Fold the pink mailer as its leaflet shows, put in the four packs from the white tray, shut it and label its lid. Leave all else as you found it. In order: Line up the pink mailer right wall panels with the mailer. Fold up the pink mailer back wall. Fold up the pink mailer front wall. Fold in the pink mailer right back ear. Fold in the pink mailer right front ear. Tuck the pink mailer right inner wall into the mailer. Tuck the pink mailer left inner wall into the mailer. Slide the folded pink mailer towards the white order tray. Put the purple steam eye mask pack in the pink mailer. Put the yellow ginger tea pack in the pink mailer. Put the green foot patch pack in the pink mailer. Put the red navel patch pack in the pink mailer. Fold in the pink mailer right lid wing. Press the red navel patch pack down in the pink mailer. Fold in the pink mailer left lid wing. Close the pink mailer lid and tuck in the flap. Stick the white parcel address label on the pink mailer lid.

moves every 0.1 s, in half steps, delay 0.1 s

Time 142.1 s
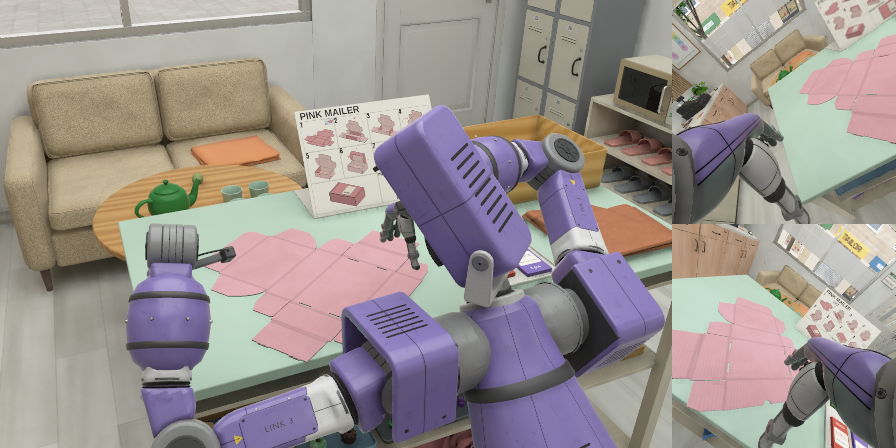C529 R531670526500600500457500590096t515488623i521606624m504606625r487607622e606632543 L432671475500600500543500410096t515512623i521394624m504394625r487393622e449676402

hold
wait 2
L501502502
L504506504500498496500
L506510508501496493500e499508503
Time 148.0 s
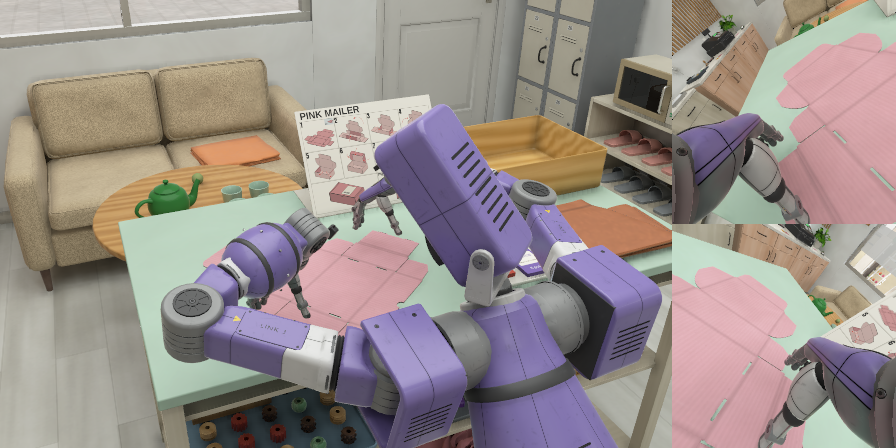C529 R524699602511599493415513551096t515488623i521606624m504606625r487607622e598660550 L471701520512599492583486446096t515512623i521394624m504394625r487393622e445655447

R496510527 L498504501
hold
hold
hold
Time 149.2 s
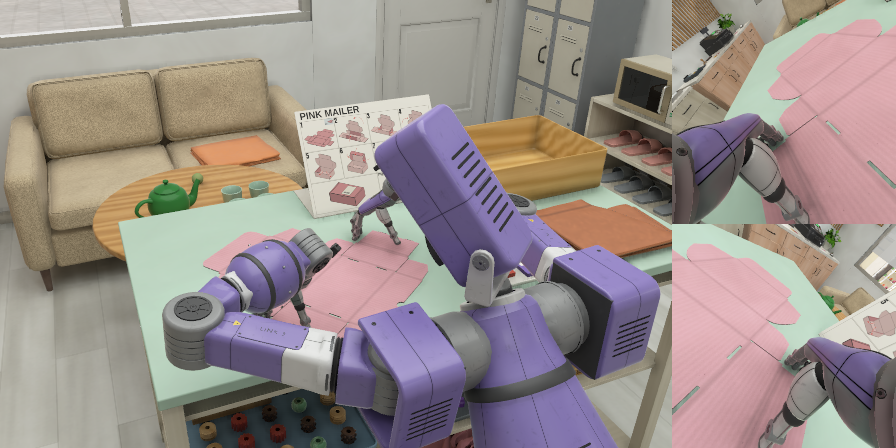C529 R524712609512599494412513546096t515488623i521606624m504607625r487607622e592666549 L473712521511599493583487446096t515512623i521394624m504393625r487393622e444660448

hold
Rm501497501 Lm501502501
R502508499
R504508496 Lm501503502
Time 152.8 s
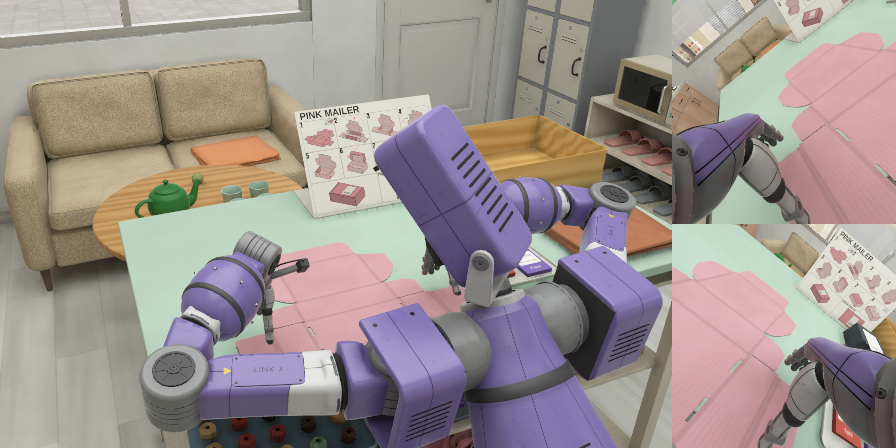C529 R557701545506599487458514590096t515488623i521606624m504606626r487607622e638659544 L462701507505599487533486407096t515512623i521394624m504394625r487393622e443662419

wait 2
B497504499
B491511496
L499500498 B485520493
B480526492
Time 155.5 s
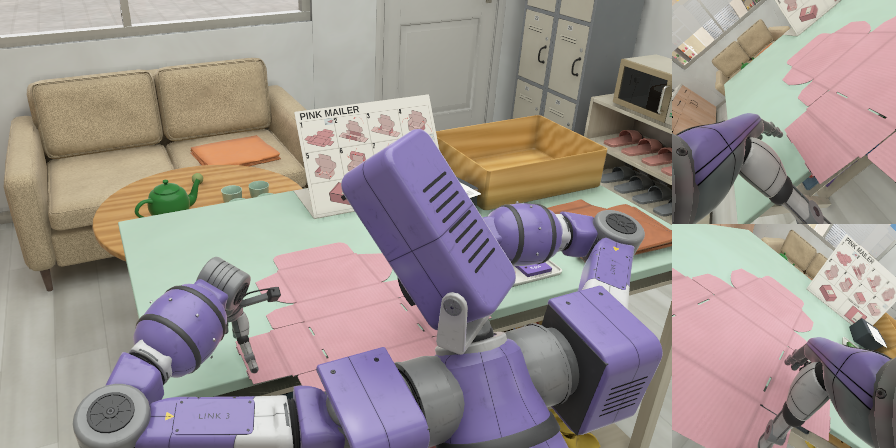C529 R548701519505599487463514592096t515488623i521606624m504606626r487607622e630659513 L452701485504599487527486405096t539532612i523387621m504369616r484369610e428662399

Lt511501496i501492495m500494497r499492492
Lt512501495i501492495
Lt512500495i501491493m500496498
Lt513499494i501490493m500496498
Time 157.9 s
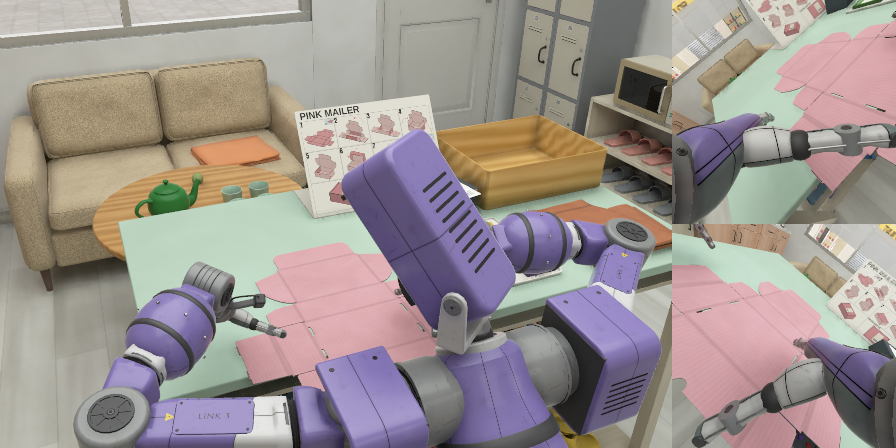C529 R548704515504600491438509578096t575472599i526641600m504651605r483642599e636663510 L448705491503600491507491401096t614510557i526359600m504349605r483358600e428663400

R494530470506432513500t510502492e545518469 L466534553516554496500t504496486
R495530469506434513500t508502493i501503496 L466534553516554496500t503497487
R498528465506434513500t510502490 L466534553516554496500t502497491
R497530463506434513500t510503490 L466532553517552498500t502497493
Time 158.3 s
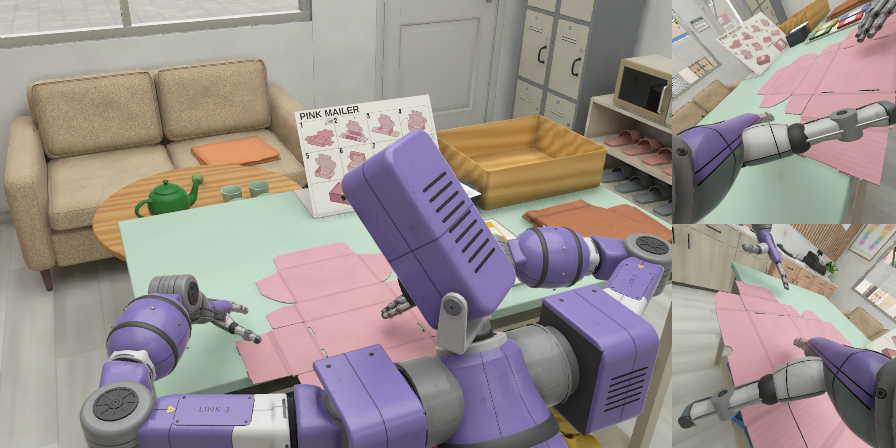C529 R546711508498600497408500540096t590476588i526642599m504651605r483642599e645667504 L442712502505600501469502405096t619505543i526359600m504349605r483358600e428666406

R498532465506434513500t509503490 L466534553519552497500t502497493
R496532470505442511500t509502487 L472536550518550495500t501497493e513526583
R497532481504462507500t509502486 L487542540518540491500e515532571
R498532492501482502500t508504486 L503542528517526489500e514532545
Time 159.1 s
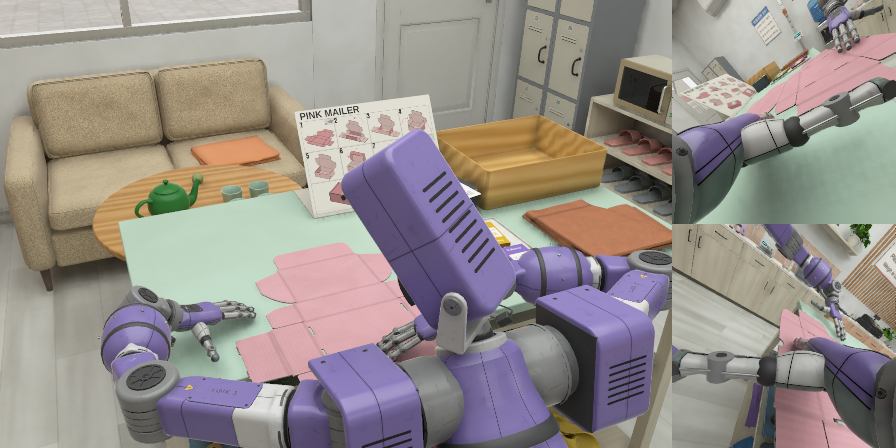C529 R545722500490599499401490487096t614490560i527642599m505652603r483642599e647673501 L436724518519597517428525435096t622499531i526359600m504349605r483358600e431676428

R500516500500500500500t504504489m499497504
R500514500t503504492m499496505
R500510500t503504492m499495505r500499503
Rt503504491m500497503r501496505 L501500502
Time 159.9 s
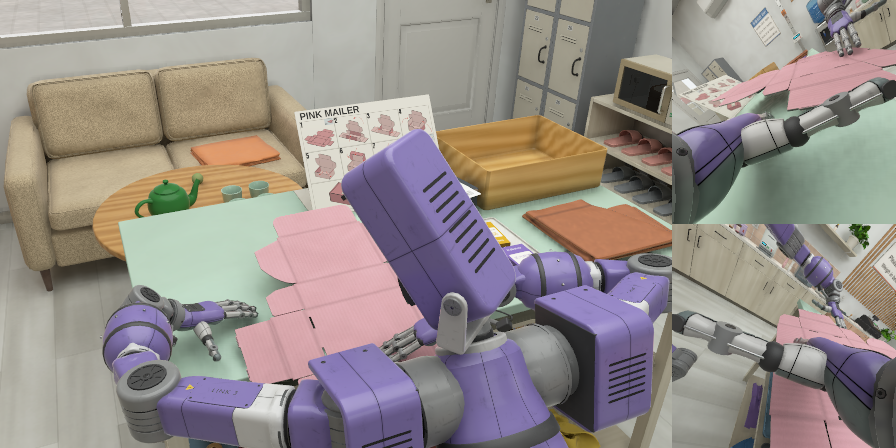C529 R545725500488599499402488487096t622501537i527642599m504651605r483643600e648674501 L438725519519597517427525436096t622499531i526359600m504349605r483358600e431677429

Rt499496496r499502497 L550506537504518489500
Rm500498502r499500499 L554506536504516485500
Rm499497504r499498501 L554508531500512482500
Rm499495506r499497504 L553506529499510480500
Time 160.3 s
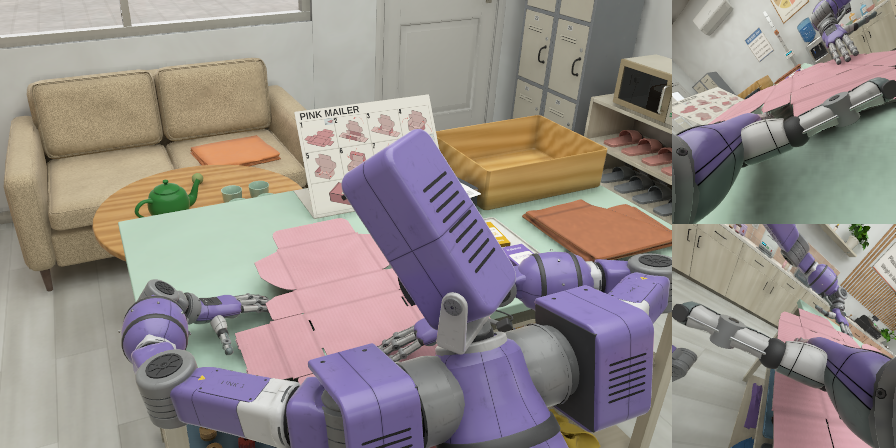C529 R545725500488599499402488487096t622502532i527642599m505653602r483644597e648674501 L448726526528595516422532446096t622499531i526359600m504349605r483358600e436681439

R501502502m499494507r499496505 L549506527499510480500
Rm498493507r499496505 L551508526497508481500t501498497
Rr498496505 L542508521497504486500t501498497i501500499
R499506503m495497502 L532508515499502489500t500499497
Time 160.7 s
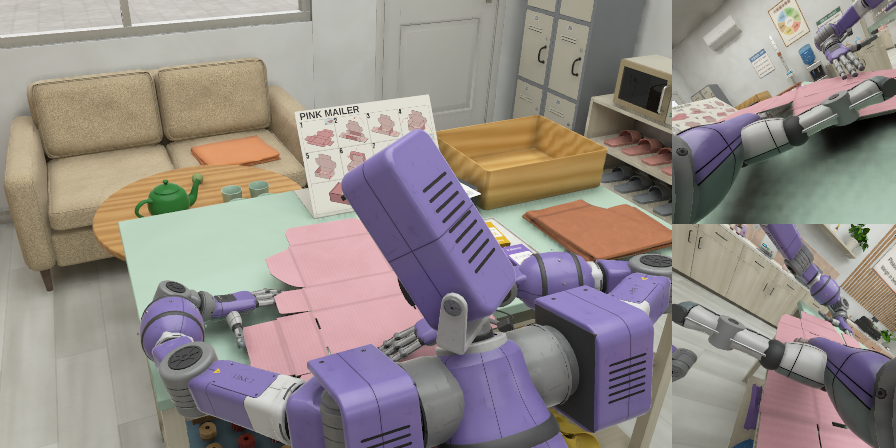C529 R545724500487599499402488486096t622501531i527642599m506649607r483641601e648674500 L458726531543589513424543452096t622498530i526359600m504349605r483358600e443685449

R499504503m493501498r498499501 L516508510t499502499
R499500503m492504494r499501499 Lt498505503
R499490503m492506492r499504495 Lt499503500i500501502
R497480504499504494500m496506493r500504495 L504504503t500500496i499503504
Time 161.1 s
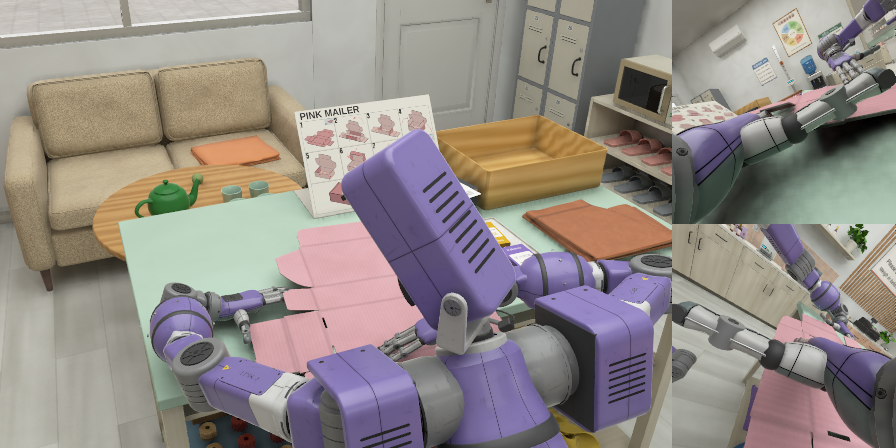C529 R545724500487599499402487486096t622501531i527642599m502650605r482642601e648674500 L462727533549587511426548453096t622498526i527359599m504349605r483358600e446686453

R486470507498512496500m503502499r500504495 Lt501498497i499504505
R469464518499522498500m506498503r501500500 Lt500500503i499501501
R445472532500538500500m506496505r501498503e453490539 Lt500502507i500497497
R426482544501550502500r501497503e436496550 Li500493492
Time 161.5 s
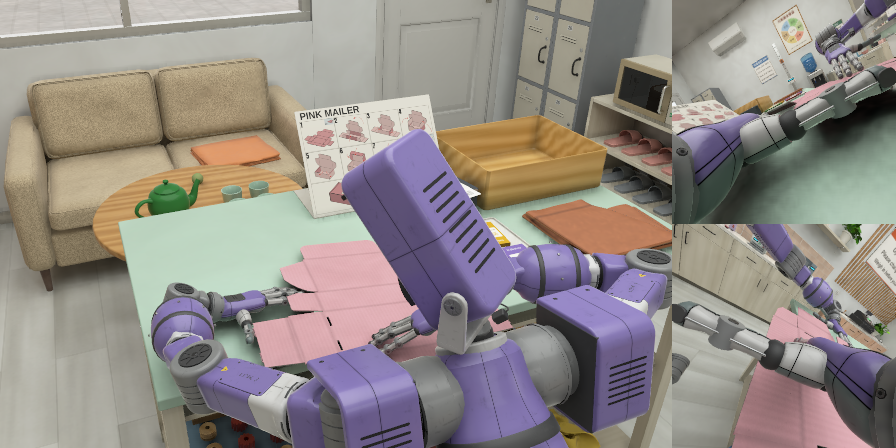C529 R542718502489599499401489495096t622501531i527642599m501654601r482646596e645673503 L463727533547587512426547452096t622498525i526362604m504349605r483358600e445686452

R431502541502542504500m501499502 Lt500501503i501493492
R453520531501524502500
R476536519501510502500 Li502497496
R493542508m500499501 Li502498497
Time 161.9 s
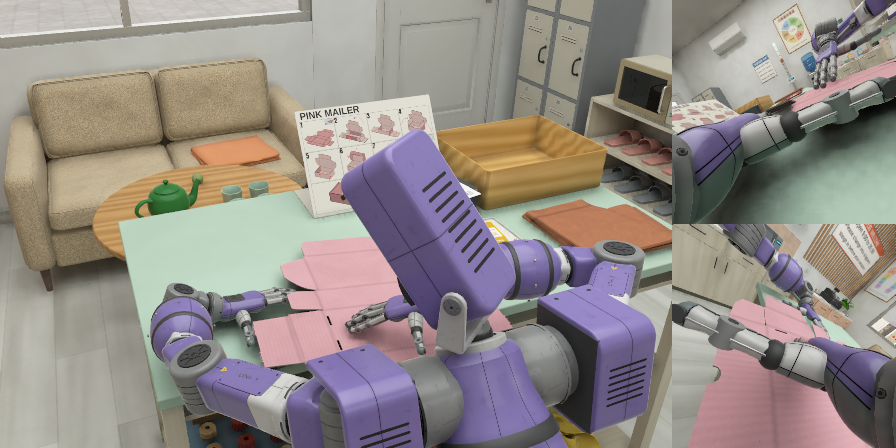C529 R529718510489599502403488522096t622501531i527642599m504652604r483643599e633674512 L463727533547587512426547452096t622499531i526355596m504349605r483358600e445686452

R500546500m500498502 Li502499498
R502548499m499497503r499499502 Li502501501
R502542499498500496500i500504495m499494506r499498503 Li502503503
R502540499i500504495m499490511r500494506 Li501506506
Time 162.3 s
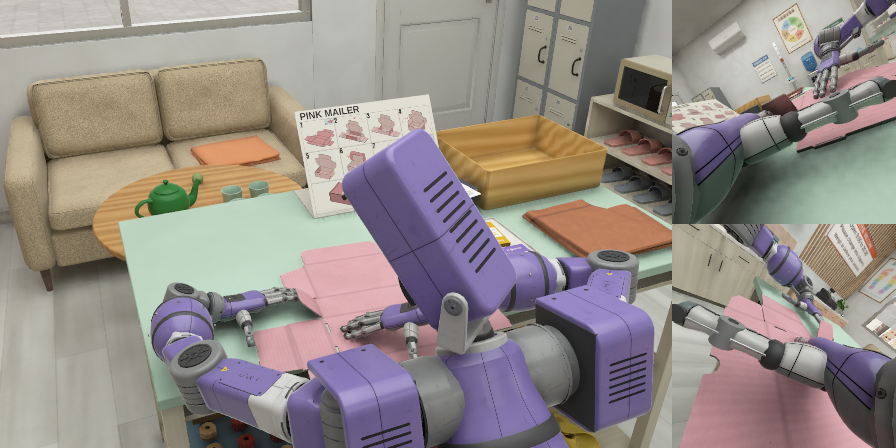C529 R528725511485599505404484523096t622501531i527644596m504656599r483645597e633679511 L463727533547588512426546452096t622499532i527356596m504349605r483358600e445686452

R502534499i501504495r500494507 Li500506506
Ri501502497m500489512r500493508 Li498503504
Ri501498502m501489512r500490511 Li497501502
Ri500494507m501489512 Li496497498
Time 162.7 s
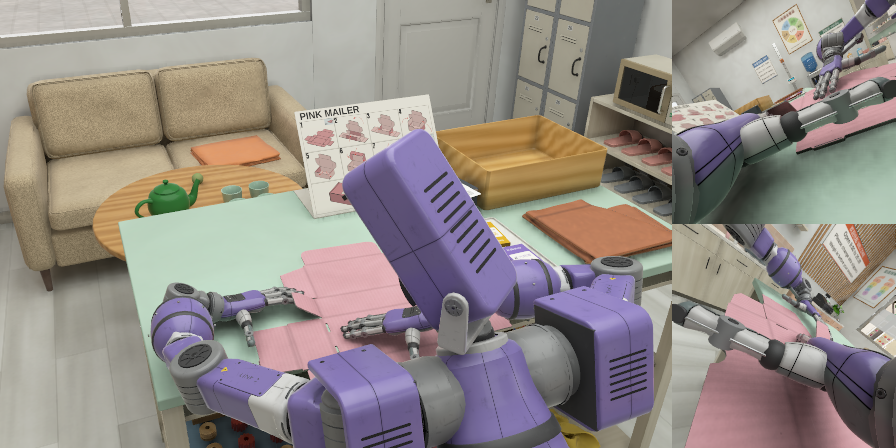C529 R528727511481598506405480523096t622501531i527649590m504658596r482648594e635681510 L463727533547587512426547452096t622499532i527363604m504349605r483358600e445686452

Ri499493508m502489512 Li497492491
Ri499493509m502489512r501489511 Li499493492
Ri498494507r501489511 L497500504i502496495
Rm502490511r501489511 L498500505i505496495
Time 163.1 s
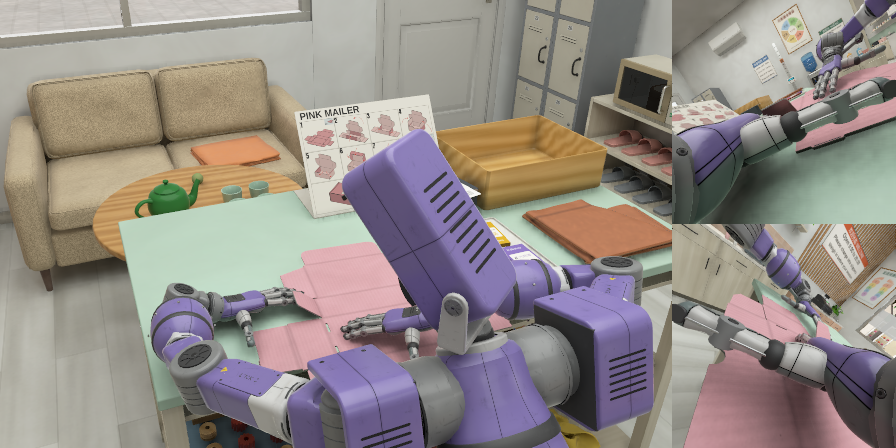C529 R527726511480598507405479523096t622501531i527646594m504657597r482646596e635681510 L463727533547587512426547452096t622499532i523360601m504349605r483358600e445686452

Ri498492509m502491510 L498502505i507496495
Ri498494507m503492509r501489511 Li508496495
Rm503493508 Li507496495
Ri498493508m503494508 Li503496495
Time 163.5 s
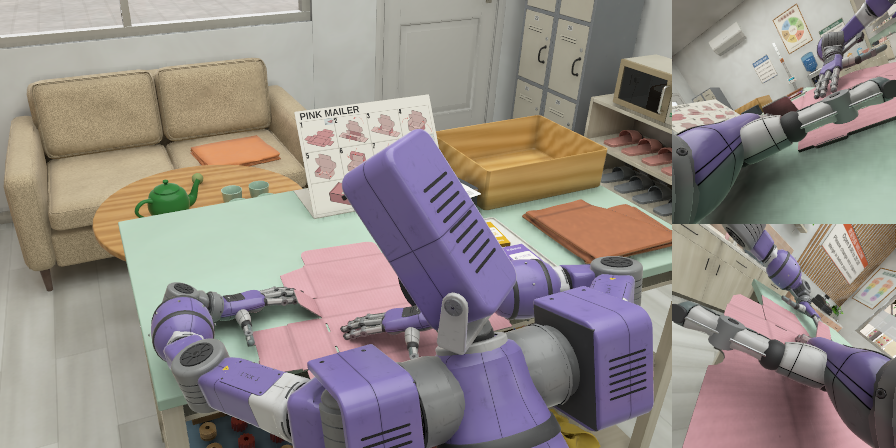C529 R527726511480598507405479523096t622501531i527645595m504656598r482646596e635681510 L463727534547587512426547452096t622499532i529358600m504349605r483358600e445686453

Rm503495507 Li498496495
Ri497492509r502489511 Li493496495
Ri497490510m502491510 Li490496494
Ri497490511m502489512 Li490496494
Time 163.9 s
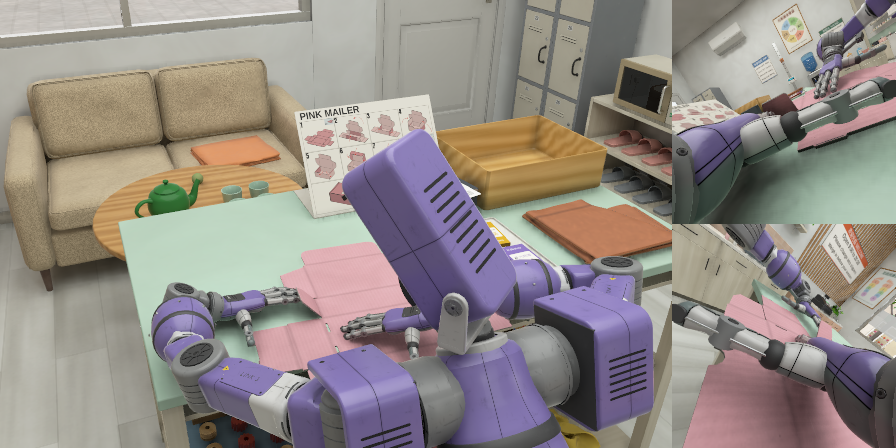C529 R527726511480598507405479523096t622501531i527645595m504657598r482646596e635681510 L463727534547587512426547452096t622499532i529355596m504349605r483358600e445686453

R504524498 L494500501499500503500i493496494
R505514497i497490510m502489512 L485498496500500504500i500496495
R506496499i498490510r501489510 L469494491503500510500i508497496
R506474499i498490510m502489512r501489510e481466516 L451492482505498515500i511500500
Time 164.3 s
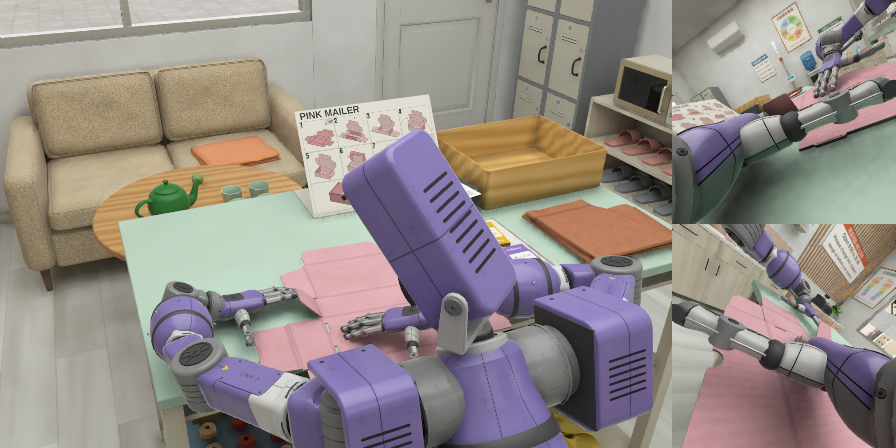C529 R527725511481598506405480523096t622501531i526643597m504655600r483644598e634680510 L461727533546588512425545452096t622499532i519353592m504349605r483358600e445686452

R519460502i498491508m501488511 L440488479505498520500i510504505
R543460510i500497503m500492507r500498502 L436488474505498520500i508507508
R571468520498498496500i501505495m498501499r499505496 L451480464503498519500i499506508
R593478529i502508493m498507493r499507494 L481470445497496517500i495503504e454472418
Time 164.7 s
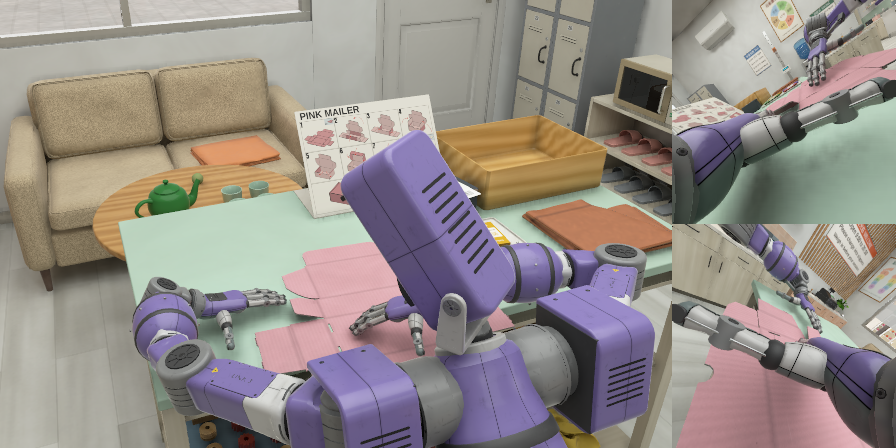C529 R532718512487599504404486523096t622501531i524633607m506642613r484634608e637674510 L449725529534593516420537453096t622499532i532356596m504349605r483358600e440682447

R603484531500496500500i501506494m499507493r499507494 L509460428495494516500e450468395
R606486532m500505495r500504496 L521456418493492513500i497498498e456464395
R606492536500496500500 L530460418492492511500i499496495
R602500538500492500500i500501499 L540472428492494511500i500496495
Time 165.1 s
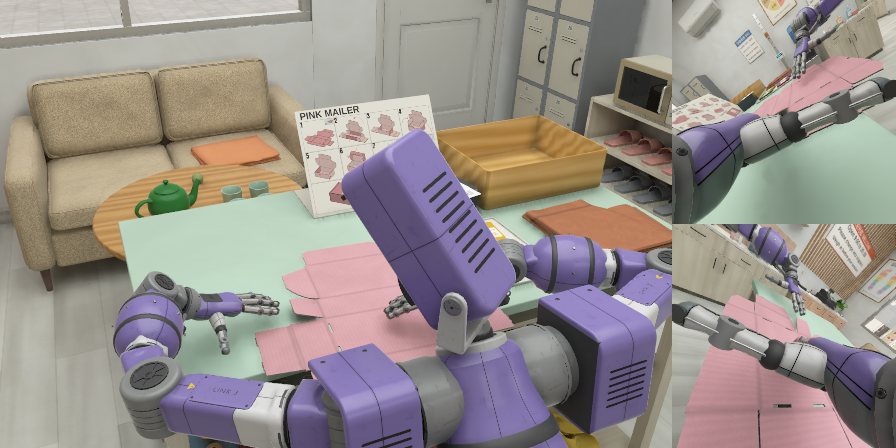C529 R552714518486599503403486521096t622501531i526641600m504650606r483642600e655669494 L448718515522597514418526448096t622499531i527360601m504349605r483358600e431676428

R602510543499486498500 L554490439492494511500
R601516545499484498500 L571508453493494508500
R588518541499484498500 L571518467494496505500
R565514532500488500500 L555518477496498504500
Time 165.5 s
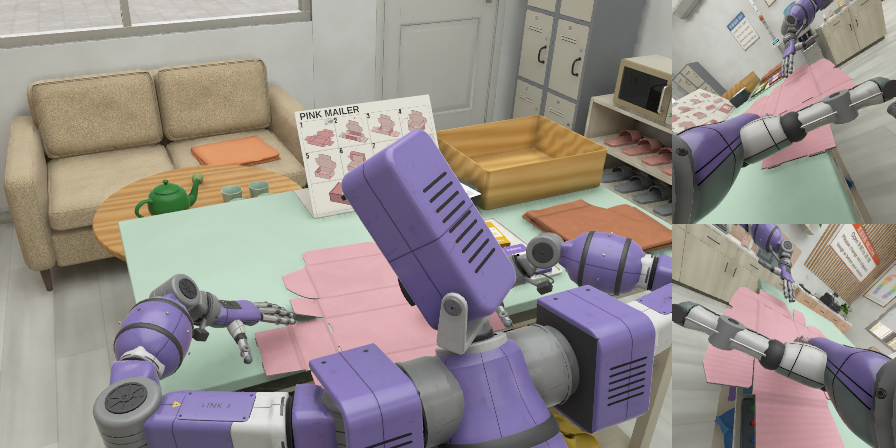C529 R574715527486599502402486513096t622501531i526642599m504651605r483643600e663667482 L459715502513599510419517443096t622499531i526358599m504349605r483358600e428672413

R537510520500492500500 L533514486
R516512510 L514512493
R504520503 L504516498
R500530500 L500526500
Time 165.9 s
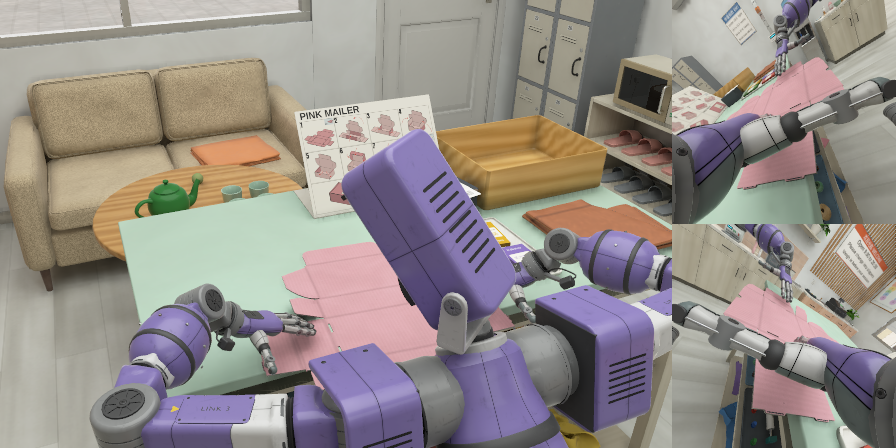C529 R583718532485599501401485507096t622501531i526642599m504651605r483643600e665667480 L467718499511599508420514442096t622499531i526358599m504349605r483358600e428673411

R496530500 L498530501
R492526502 L496526497500498500500
R487518505499496498500 L492520493500496500500
R481510507499494498500m499497503 L487514487498496501500m500503503
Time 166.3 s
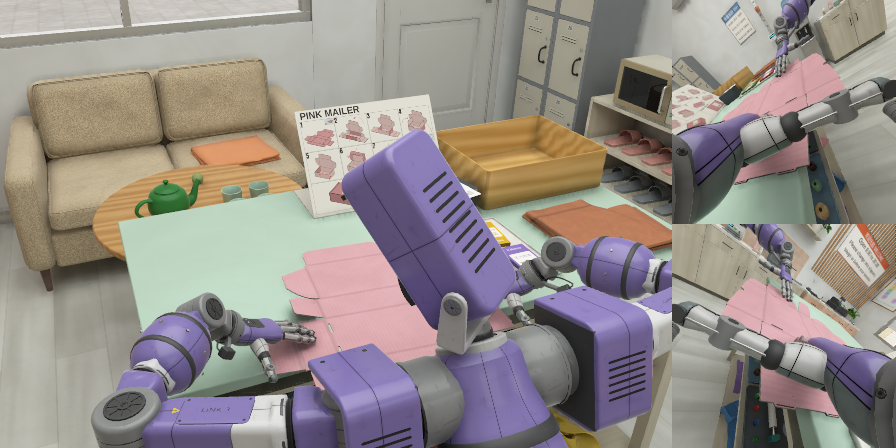C529 R582723532485599501401485507096t622501531i526642599m505653603r483643600e664668481 L467723499511599509420514442096t622499531i526358599m504347603r483358600e428674411

R476508510498494496500m499494506 L483510484498494501500i501496495m501505505r500501502
R473508509500494496500i501499501m499491509 L480508483496494502500i501496495m501507507r501503505
R473506509500494496500m500490510r500499501 L481506480496494502500i501496495m501510510r501504505
R475508508499494494500i502499500r500499502 L479506481496494502500i500500499m501511512r501506506
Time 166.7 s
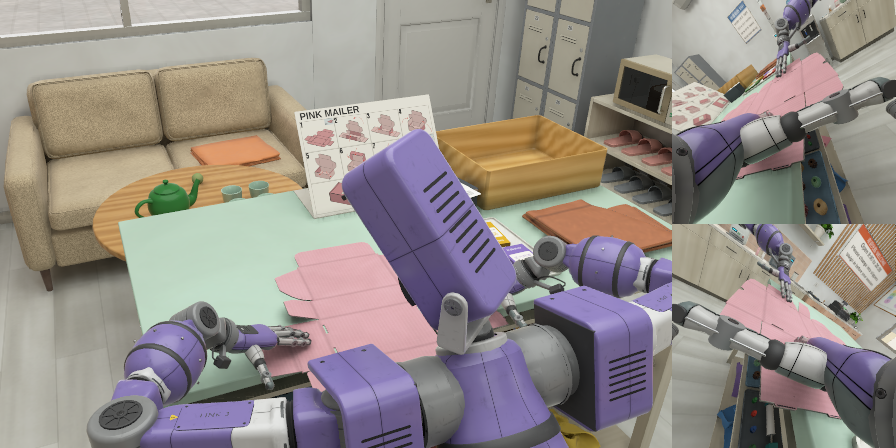C529 R578724534484599501401484503096t622501531i526642599m504653602r483643599e661670485 L464724496512599510423516439096t622499531i527355595m504346600r483356599e428674406

R475508508499494494500m500491509r500500501 L479508481496494502500i500502503m501511511r500503503
R476508510499494494500e482498527 L479508481495494503500m500512511r499501501
R478508509i499500500r499503496e479498529 L483508484496494504500r498500499
R486508507499496494500m498491509r499504495 L487510488i500501501m498512511r497498497
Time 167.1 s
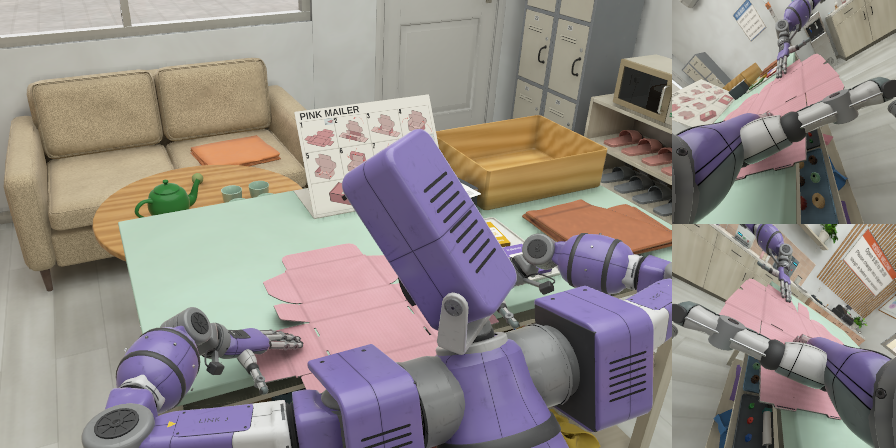C529 R573724535483599501401483499096t622501531i528641599m505652603r483643600e658670490 L461723492512599511425516436096t622499531i527356596m505347603r484357600e428673401

R493502504 L493502495m497511510r497497496
R496488502m497491509r500503496 L494486496i499501501m497510510r499499498
R498476501m497491509r500501499 L495476498i499502502r501501501
R500472500m496493506 L496474500r502502502e499486503
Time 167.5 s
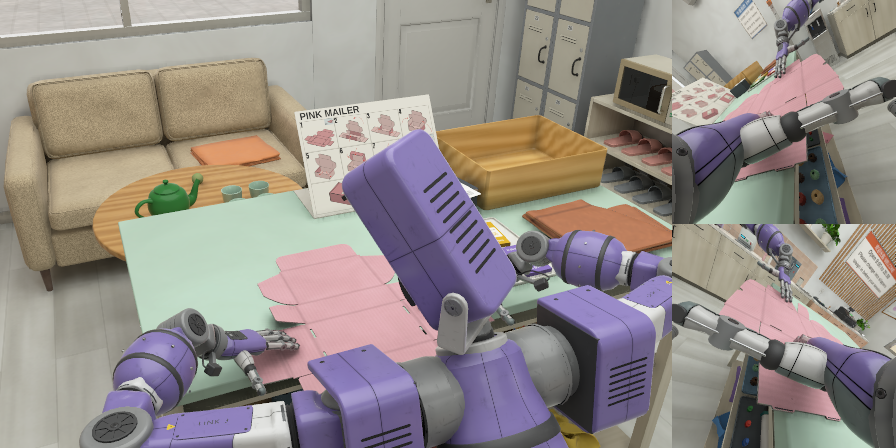C529 R571722536484599500401484497096t622501531i527641599m505649606r482646596e657670492 L459722491511599511426515435096t622499531i527357598m503350606r481355597e428672400

R500478500m498500499 L500480500i500501501m500501501r502501502
R500488500499500498500m501506494 L500488500m502495495
Rm503507493r500499501 Lm502493494
Lm501495495
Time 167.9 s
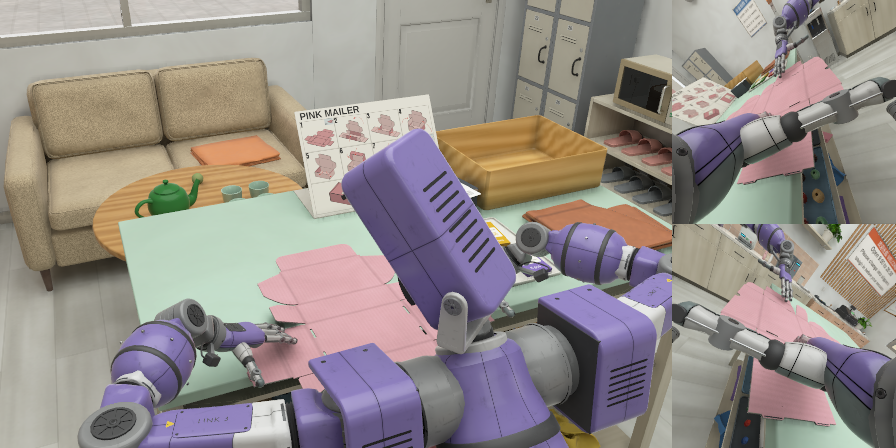C529 R571718536486599500401486497096t622501531i527641599m501646609r482647596e657669492 L459718491510599510426514434096t622499531i526359599m503355610r483357599e428670400

Rm502502498r500499501
Rm501501499r500497503 Lm500499499
hold
L502500499
hold
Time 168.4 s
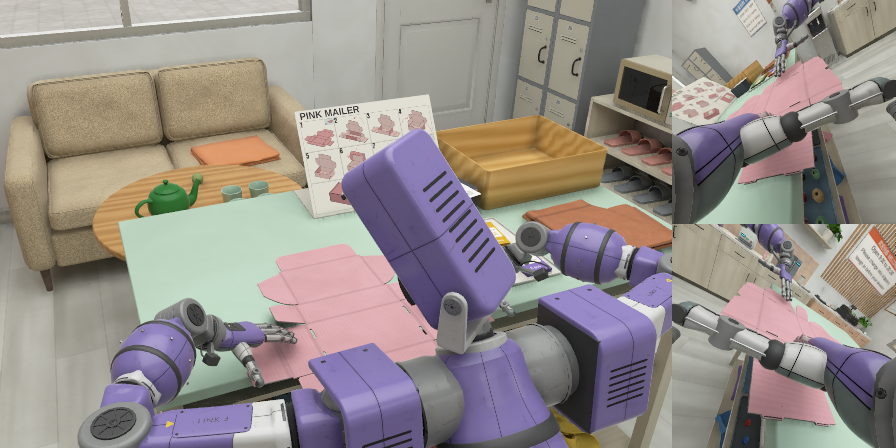C529 R571718536486599500401486497096t622501531i527641599m505650605r482643600e656669492 L459718491510599509426514434096t622499531i526359599m504349605r483357599e428670400

hold
hold
R487500484 L490496507
R474500462499498498500 L477494521499498498500
R455500433501494497500 L457490539501496497500
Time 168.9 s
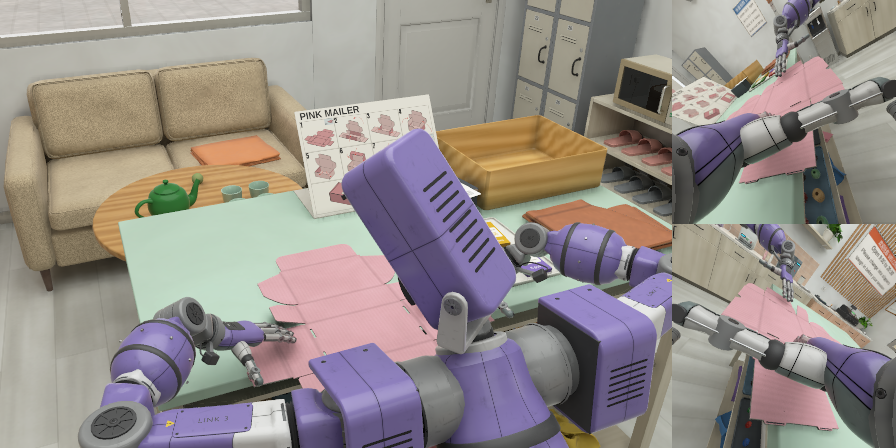C529 R569718534486599499401486497096t622501531i527641599m505650605r482643600e657669492 L458718492510599509426514434096t622499531i526359599m504349605r483357599e428670400

R440498412501494497500 L441488552502496499500
R432498400499494498500 L434492560502494499500
R430498396499492498500 L432498565502494499500
R434500401499492498500 L437514565502494499500e506508566
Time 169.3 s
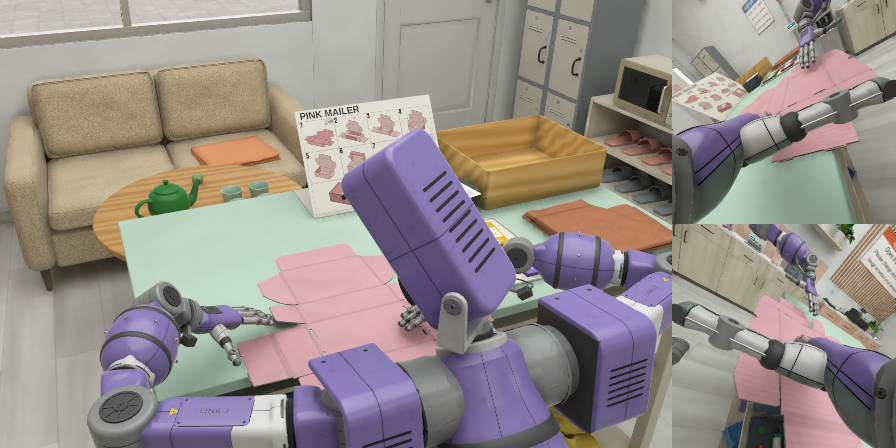C529 R557718515488599499401488492096t622501531i527641599m505650605r482643600e655669493 L445716503512599511429516432096t622499531i526359599m504349605r483357599e428672409

R436504404499494498500 L443526565502496499500e511510571
R458514438500496500500 L469538549506504495500
R481524471 L495544534511510490500
R496522491 L505534518510508493500
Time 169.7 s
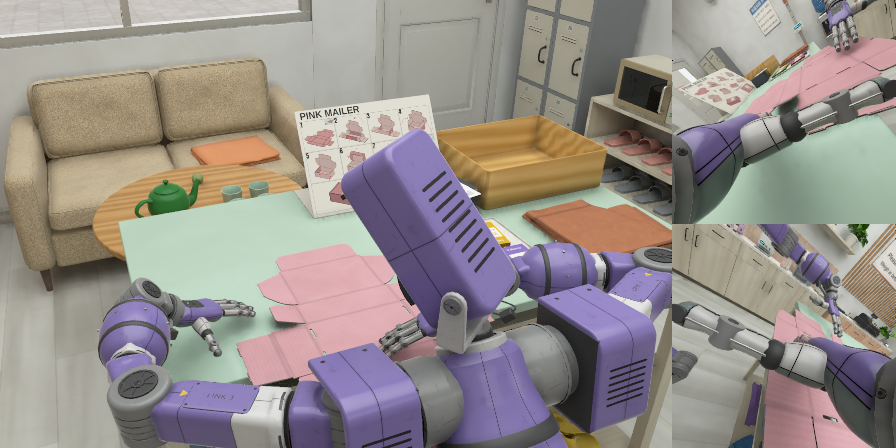C529 R546720499490599499401490488096t622501531i527641599m505651604r482643600e649671500 L436722515516598513429520433096t622499531i526359599m504349605r483357599e430675423

R498512496
R500510500
R500514500m499499502
R501516502m500497504
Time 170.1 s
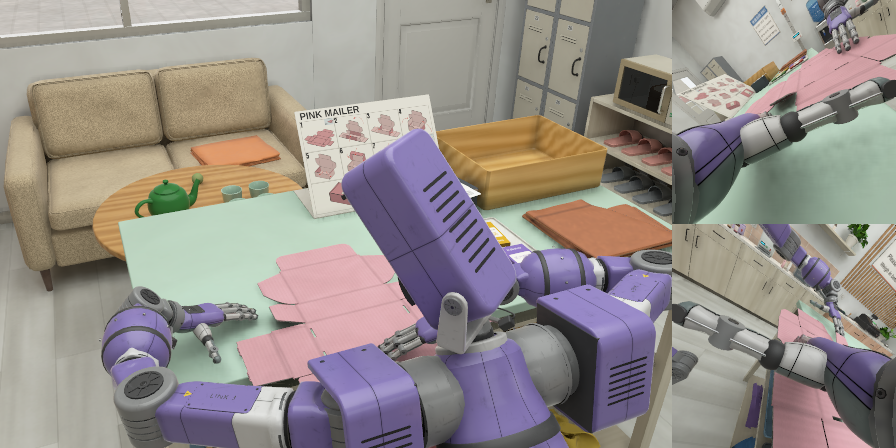C529 R546722498489599499401489488096t622501531i527641599m504652603r482643600e648672501 L437724516518597516428524435096t622499531i526359599m504349605r483357599e431678426

R500516500m500496505
R500516500m500495505r501500500
R500512500e497496504
Rm500497502r502499501
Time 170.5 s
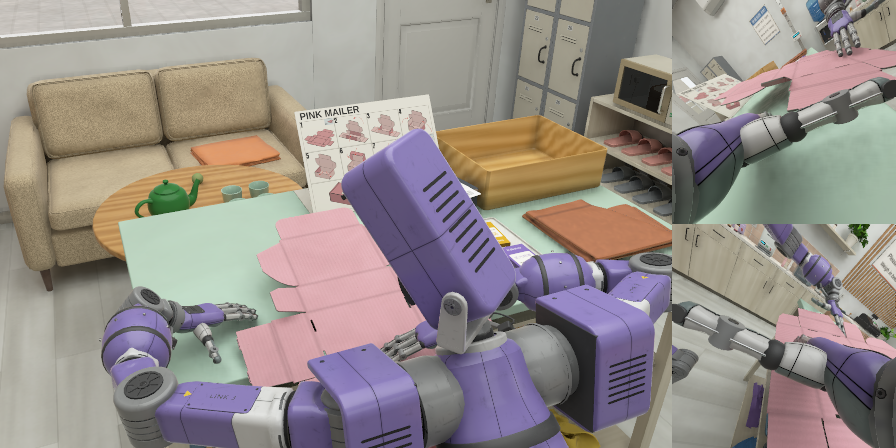C529 R546725498489599499401489488096t622501531i527641599m504649607r482643599e648673500 L437724516518597516428524435096t622499531i526359599m504349605r483357599e431678426

R500502500m500500499r502498502
Rm500503496
Rm500505494r500497503
Rm500505495
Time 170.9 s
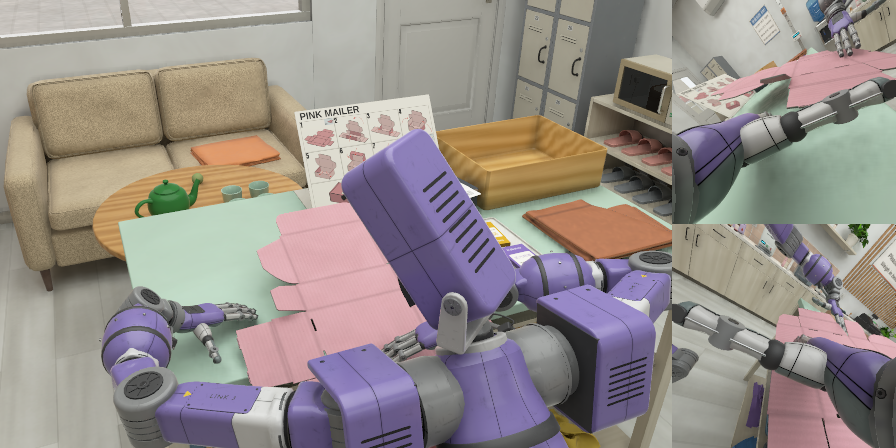C529 R546726498489599499401489488096t622501531i527641599m504650605r484644599e648673501 L437724516518597516428524435096t622499531i526359599m504349605r483357599e431678426

Rm500502499r498496505
Rm500499502r498495505 L501500502
Rm500497503r497494506 L508502507502504499500
Rm500498502 L516502514503508496500
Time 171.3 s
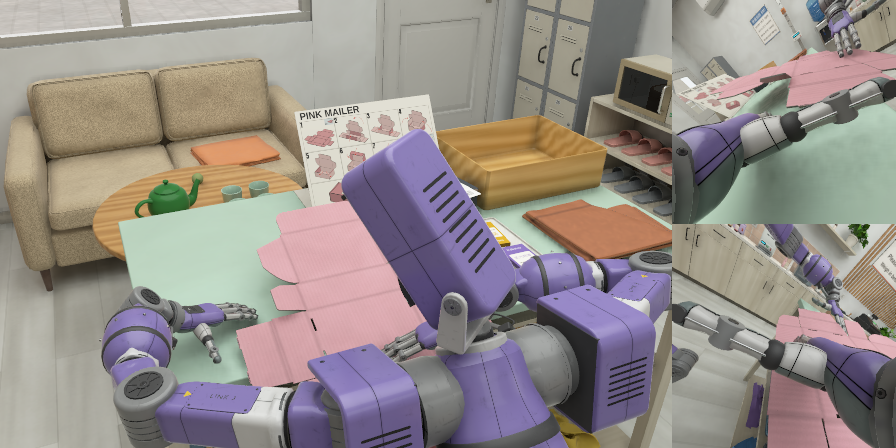C529 R546726498489599499401489488096t622501531i527641599m504653603r483642600e648673501 L437724516518597516428524435096t622499531i526359599m504349605r483357599e431678426

Rr498496504 L533504526504512494500
Rr499497502 L544506534504516494500
Rr501499501 L553508538504518491500
Rr502500500 L552506537503514487500e522510547
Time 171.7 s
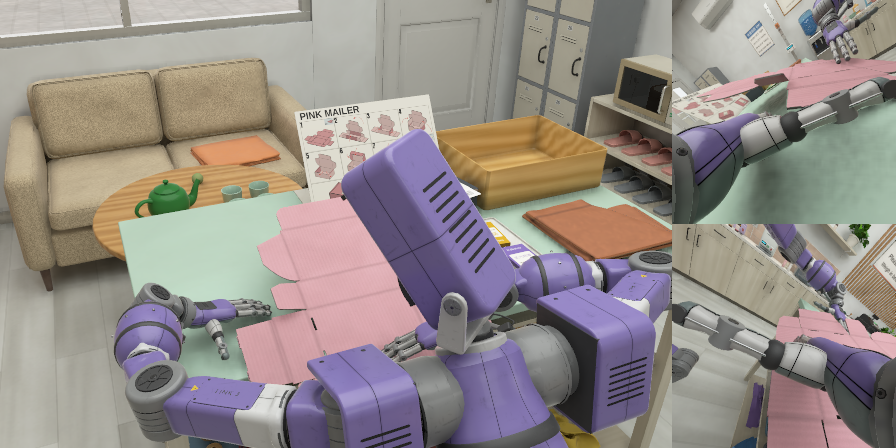C529 R546726498489599499401489488096t622501531i527641599m504651604r482642601e648673501 L445725522524596517423529443096t622499531i526359599m504349605r483357599e433680432

Rr502500500 L554506531500512482500
L552504528499510480500
Rr500498502 L551508526498510479500
Rr497498502 L551508526496508479500t500501500
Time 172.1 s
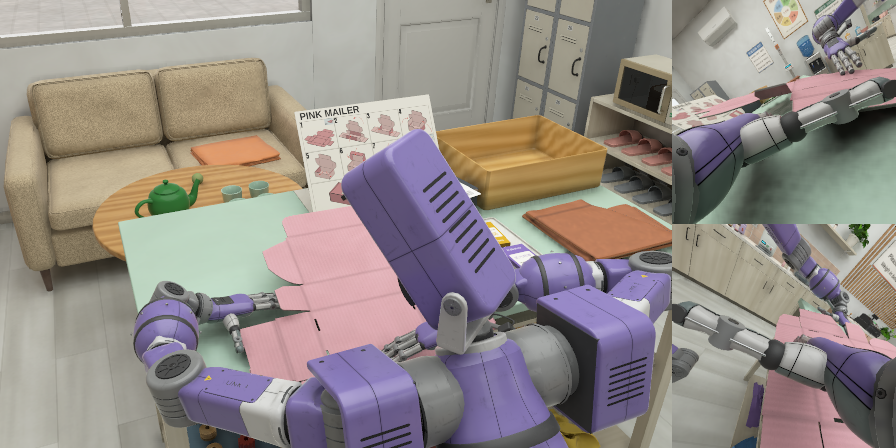C529 R546726498489599499401489488096t622501531i527641599m505651604r485643599e648673501 L456726528538592514423539450096t622499531i526358599m504349605r483357599e438683442

Rr495498503 L541506520497506486500
Rm499499501r493497503 L529504512498502492500t499502501
R499500503m498498502r492497504 L514504506t499504501
R499496503r492496504 L507504505500498500500t498505501
